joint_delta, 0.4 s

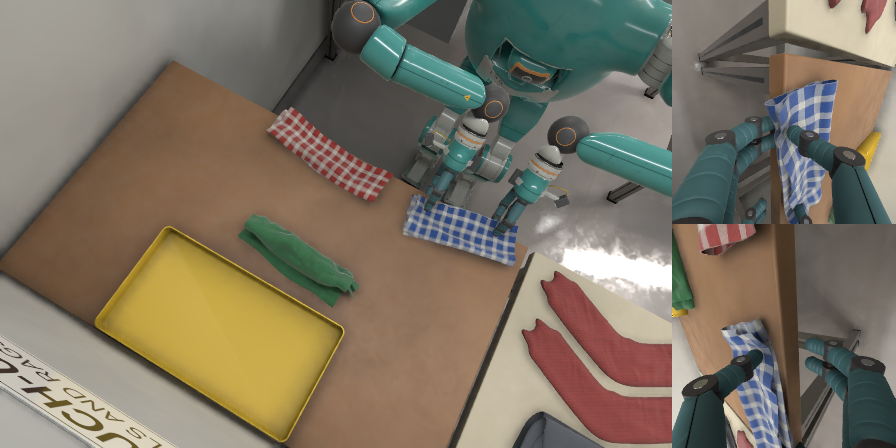R joints 119 50 -86 126 48 -89 -73, 526 -46 796, 64 0 -77, -77 2 -64, 46, tips 0 -32 146, 12 31 146, -12 31 147. L joints 124 64 -93 135 -131 82 106, 517 111 806, 65 0 -76, 76 -1 65, 7, tips 0 12 144, 12 -12 146, -12 -13 145. Torso joints 312. Base. Camera 974 -109 1669, -31 -10 -95, -49 87 7

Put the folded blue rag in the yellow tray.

R499499499500499499501496t500504499i500497499m500497499 L497497499502493505508504t500503501i500498500m500498501
